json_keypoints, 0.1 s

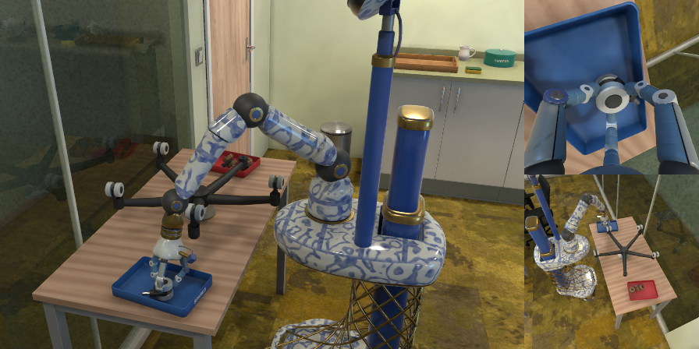R 476 365 49, 10 23 -97, 79 58 21, 42, tips 0 -28 146, 24 15 146, -27 15 146. Base. Camera -90 1414 967, 23 -87 -44, -97 -26 1
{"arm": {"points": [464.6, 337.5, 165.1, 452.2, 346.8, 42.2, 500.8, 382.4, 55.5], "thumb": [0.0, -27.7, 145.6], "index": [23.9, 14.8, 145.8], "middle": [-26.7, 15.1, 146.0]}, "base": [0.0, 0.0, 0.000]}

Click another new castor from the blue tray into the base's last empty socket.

{"arm": {"points": [464.7, 337.5, 179.8, 458.2, 351.3, 58.5, 494.9, 378.2, 68.6], "thumb": [0.0, 1.6, 130.2], "index": [-11.6, -6.3, 121.3], "middle": [9.2, -5.6, 123.2]}, "base": [0.0, -0.2, 0.000]}
